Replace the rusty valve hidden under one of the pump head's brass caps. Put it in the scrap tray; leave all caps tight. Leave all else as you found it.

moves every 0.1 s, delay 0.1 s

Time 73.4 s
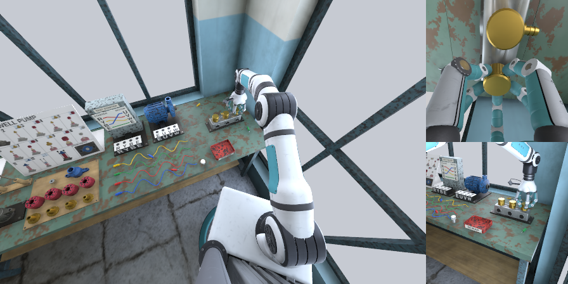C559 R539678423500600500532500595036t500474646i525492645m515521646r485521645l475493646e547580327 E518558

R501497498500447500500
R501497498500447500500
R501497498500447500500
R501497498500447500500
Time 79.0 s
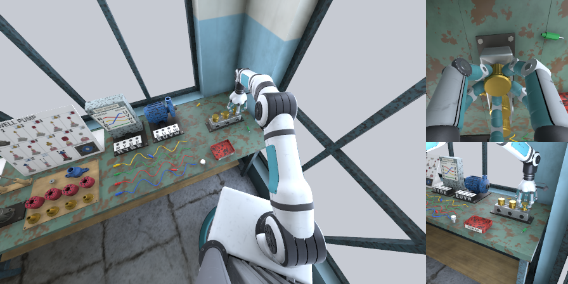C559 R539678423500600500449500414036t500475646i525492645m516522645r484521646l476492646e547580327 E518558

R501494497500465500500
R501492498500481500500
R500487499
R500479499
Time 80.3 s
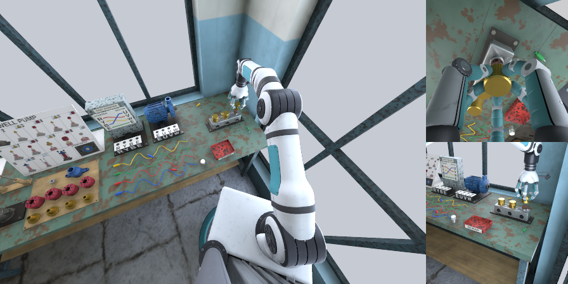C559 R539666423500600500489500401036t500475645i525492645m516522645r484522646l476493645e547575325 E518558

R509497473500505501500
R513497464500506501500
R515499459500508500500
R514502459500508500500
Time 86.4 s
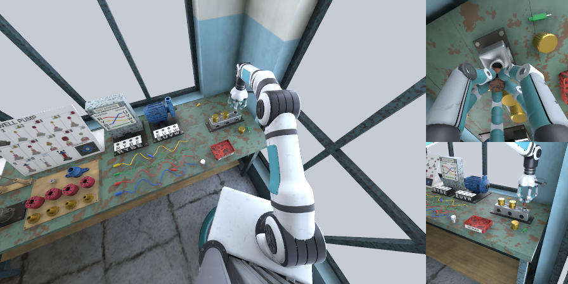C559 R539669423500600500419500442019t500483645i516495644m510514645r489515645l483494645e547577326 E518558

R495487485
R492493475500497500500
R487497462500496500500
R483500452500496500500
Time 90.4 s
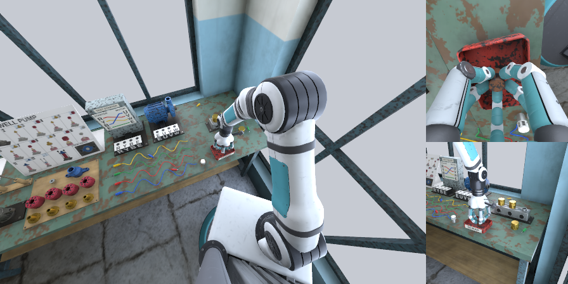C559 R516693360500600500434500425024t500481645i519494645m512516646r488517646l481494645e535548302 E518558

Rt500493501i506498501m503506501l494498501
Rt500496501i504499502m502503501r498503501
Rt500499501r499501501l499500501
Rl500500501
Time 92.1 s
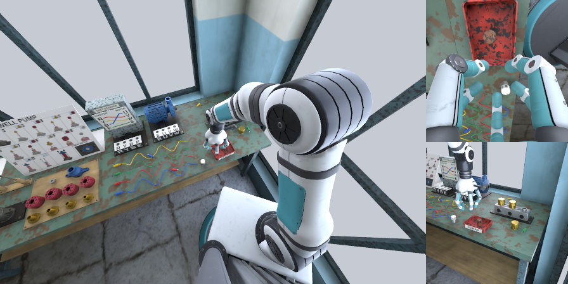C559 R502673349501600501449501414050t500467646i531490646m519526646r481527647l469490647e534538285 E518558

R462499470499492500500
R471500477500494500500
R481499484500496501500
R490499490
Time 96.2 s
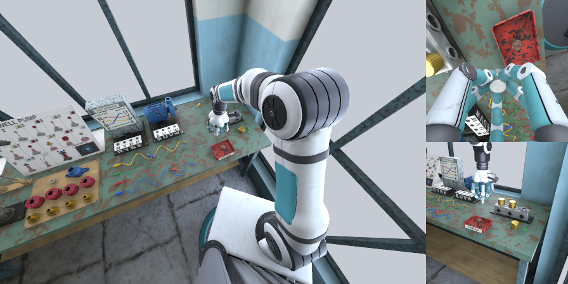C559 R509665375500600499421499438019t500485644i516495643m511515644r489515644l484495644e536544296 E518558

R533499552501513500500
R533499552501513499500
R533499552501512499500
R531498549501512500500
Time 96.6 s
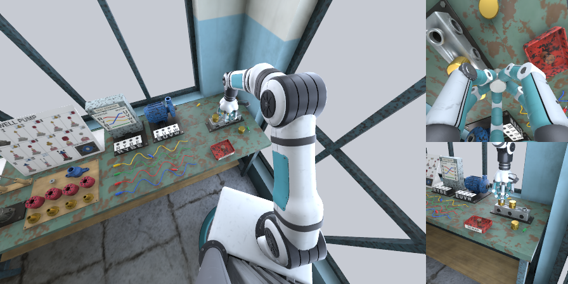C559 R523665398500600499411500454019t500485644i516495643m511515644r489515644l484495644e541554309 E518558

R529498545501511500500
R524500537501509500500
R518502527501507500500
R512506518501506500500
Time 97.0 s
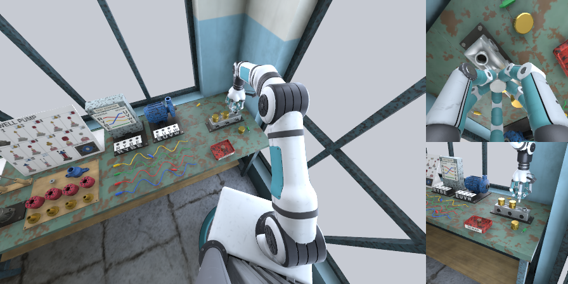C559 R535665417500600499405500469019t500485644i516495643m511515644r489515644l484495644e545569321 E518558

R507512511501506500500
R504517505500505500500
R502517501500504500500
R501511499
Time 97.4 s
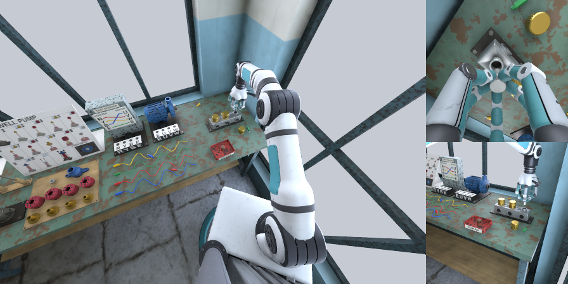C559 R539670423500600499403500477019t500485644i516495643m511515644r489515644l484495644e547577326 E518558

R500504498501501500500m478471471r522473472l531511474
hold
hold
R501499499
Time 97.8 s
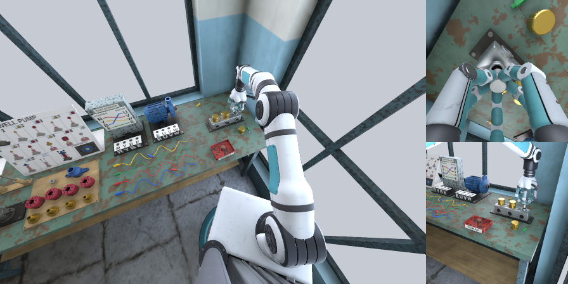C559 R539674423500600500402500479019t500485644i516495643m511515644r489515644l484495644e547578326 E518558

R502502499500497500500
R503505500500493500500
R502506500500488500500
R501506499500484500500
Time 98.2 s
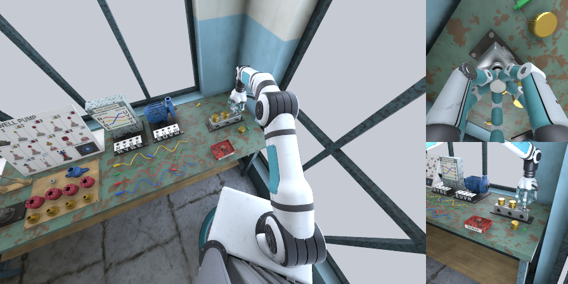C559 R540675423500600500403500475019t500485644i516495643m511515644r489515644l484495644e547579327 E518558

R500506498500483500500
R500507499500484500500
R501508499500486500500
R501508499501488500500
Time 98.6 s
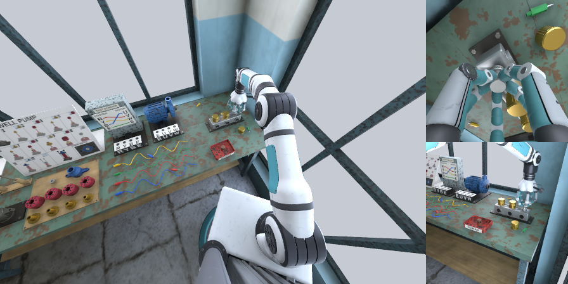C559 R539678423500600500412500453019t500485644i516495643m511515644r489515644l484495643e547581328 E518558

R501504499501493500500
hold
hold
R500498499500500500500
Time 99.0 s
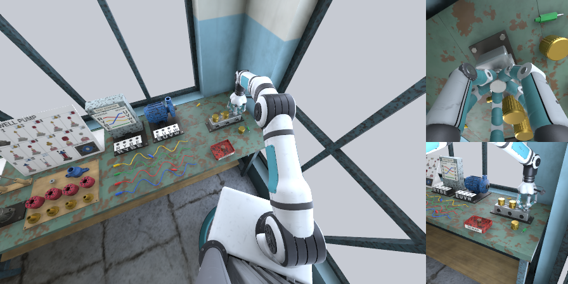C559 R540681423500600500418500443019t500485644i516495643m511515644r489515644l484495643e547582328 E518558

hold
Rt500513492i483505489m487484487r513484488l517506489
Rt500501500i499500500m500499500r500499500l501500500
Rt500499500i501500500m500501500r500501500l499500500
hold
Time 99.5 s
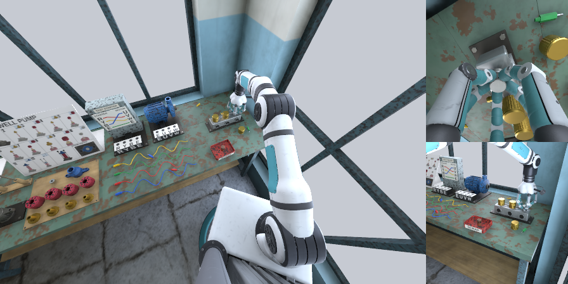C559 R539681423500600500418500443021t500484644i517495643m512516645r488516644l484495644e547582328 E518558

Rt500500499i500500499m500500499r500500499l500500499
Rt500499499i500500499r500500499l500500499
Rt500495500i504499500m502503500r498503500l496499500
Rt500490501i509497502m504506501r495506501l492497501
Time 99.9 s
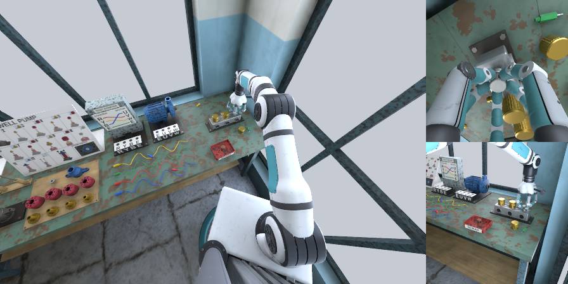C559 R539681423500600500418500443025t500482644i518494643m513518645r487518644l482494644e547582328 E518558

Rt500491502i510496503m505507502r495507502l491497502
Rt500494502i506498503m503504502r497504502l494498502
Rt500497501m501501501r499501501
hold
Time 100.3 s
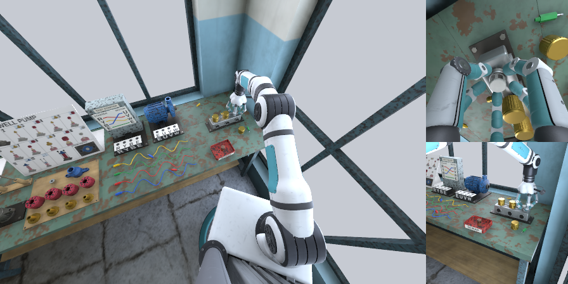C559 R539681423500600500418500443041t500473646i527491646m517524646r483524646l474492646e547582328 E518558

hold
R501498499
R501494499
R501487498
R501481498500498500500t500496500i504498500m502503500r498503500l496498500
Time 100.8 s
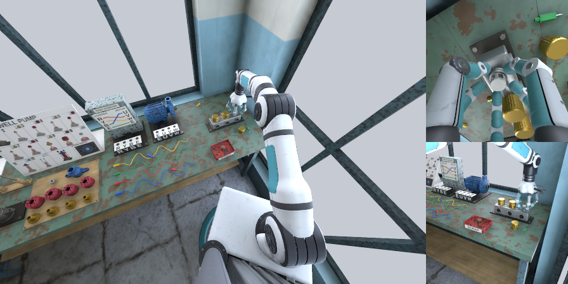C559 R540679424500600500418500443042t500471646i528491647m517523647r483524646l473492646e547582328 E518558

R500478498500496500500t500492500i507497500m504506500r496506500l492497500
R501480498500494500500i507497500m504506500
R501483495500492500500
R504488488500489500500
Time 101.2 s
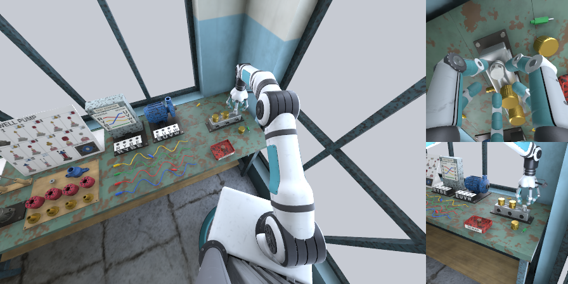C559 R540671423500600500422500437055t500464646i534489647m521528647r479528646l466489646e547578326 E518558

R506493479500486500500i501500500
R509498467500482500500
R511501457500477500500
R512502454500476500500
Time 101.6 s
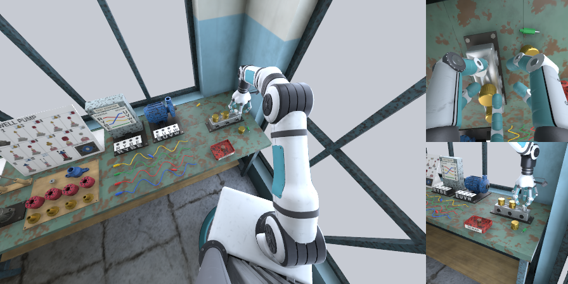C559 R542669413500600500439501421057t500463646i535488647m521530647r479529646l465489646e548567320 E518558

R511502457500478500500
R509502465499482500500
R507501475499487500500
R504501486500493500500
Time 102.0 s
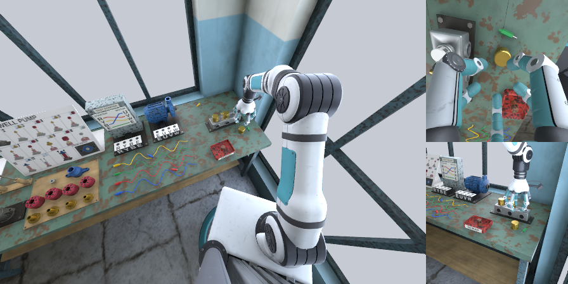C559 R546671397500600500465500406057t500463646i535489647m521530647r479529646l465489646e550554311 E518558

R502499493500497500500
R501499498
hold
hold
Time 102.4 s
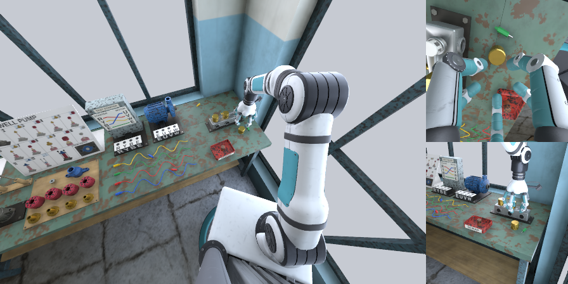C559 R547671394500600500470500405057t500463646i535489647m521530647r479529646l465489646e550552308 E518558

R501505499i498501500m499498500r501499500l501500500
R502511500t500505498i491503497m495493497r505493497l508502497
R504520501t500501500i498501499m499498499r501499500l501500500
R504526501t500506499i492502497m495493497r505494498l507503498
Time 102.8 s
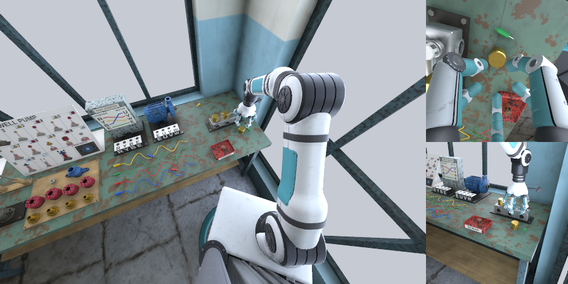C559 R547675395500600500470500405050t500466645i531490645m519526645r481526645l469489645e551554310 E518558

R504528501t500498502i503499502m502503502r498503502l497499502
R503525501t500501500i498501500m499499500r501498500l502501500
R502523500t500497501i505499502m503504502r497503502l497499502
R500522499t500501500i500500501m500500501r500500501l500500501
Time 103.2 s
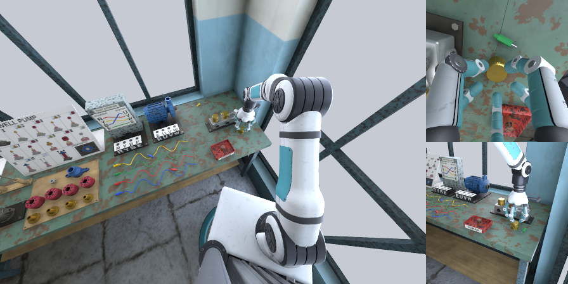C559 R549686395500600500470500405049t500466646i530490646m519526646r481526646l469490646e551559315 E518558

R500518499t500504501i497501501m498498501r502497501l503501501
R500514498t500504500r503496500
R501507499t500505500i495501500m497496500r503495500l505502500
Rt500505500i496501500m497496500r503496500l505502500
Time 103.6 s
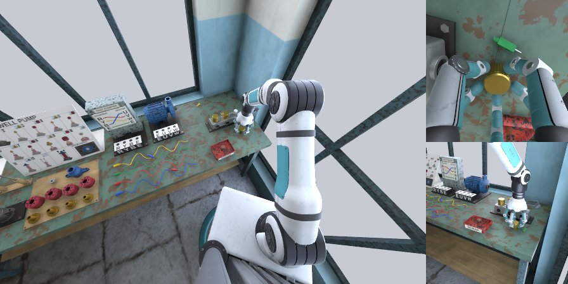C559 R549694395500600500470500405044t500469647i528491647m517524647r483524647l471491647e551564318 E518558

Rt500507497i490503495m494492495r507491495l510503495
Rt500517491i476508486m485480486r515479485l524508486
R500497499t500524485i466511477m480472477r521471476l533511477
R500491499t500524486i466511477m480472478l533511477
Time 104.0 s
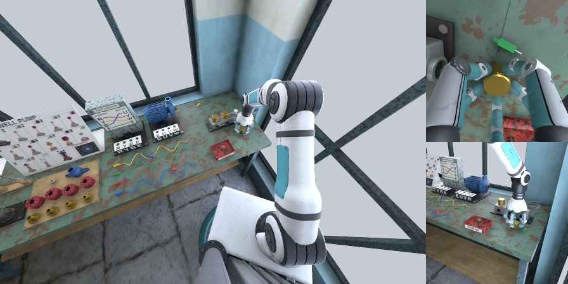C559 R549694395500600500470500405037t500473646i525492646m515521645r484521646l475492646e551564318 E518558

R500483499500499500500t500527483i463512472m478470474r523469473l536512473
R501471499500497500500t500527483i462512472m477469473r523468472l537512473
R501461499500496500500i462513471r523468471
R500456501500496500500m477469472
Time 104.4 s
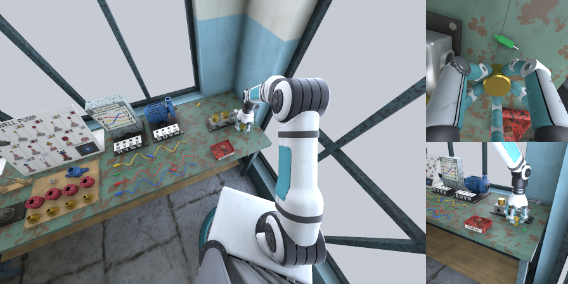C559 R549686395500600500472500404036t500474645i525492645m515521645r485521645l475492645e551561316 E518558

R498459504500495500500
R496466511500495500500
R495474516500496500500
R492483524500496500500
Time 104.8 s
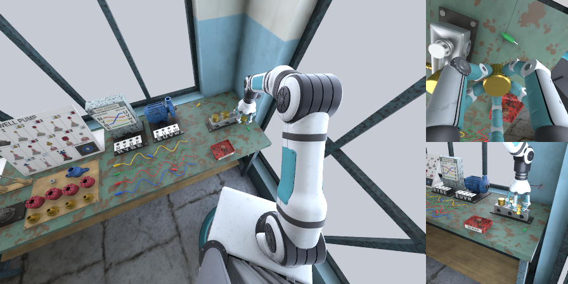C559 R547670399500600500479500402036t500474645i525492645m515521645r484521645l475492645e551555311 E518558

R489489530500496501500
R487494536500495501500
R487497538500495500500
R489499533500496500500
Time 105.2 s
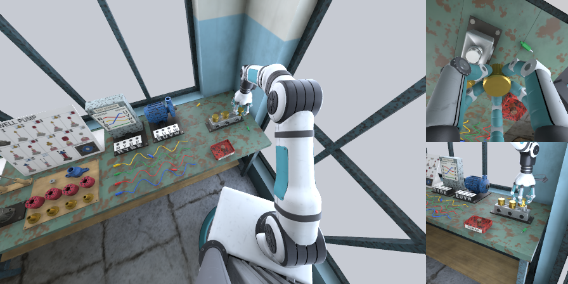C559 R542666413500600500486500401036t500474645i525492645m515521645r484521645l475492645e549563317 E518558

R492502524
R495507515501499500500
R497513507501499500500
R499517502
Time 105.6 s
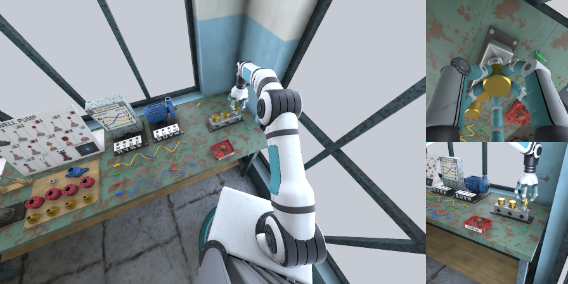C559 R539669422500600499489499401036t500474645i525492645m515521645r484521645l475492645e547575325 E518558

R501518500i462512471m478468473r525469471l537511473
R501516499
R501511499
R500504499
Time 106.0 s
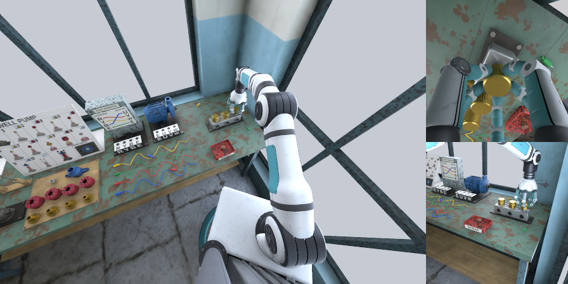C559 R539677423500600500489500401036t500474645i525492645m515521645r485521645l475492645e547580327 E518558

hold
hold
hold
R501498499500514500500
R501498499500529500500
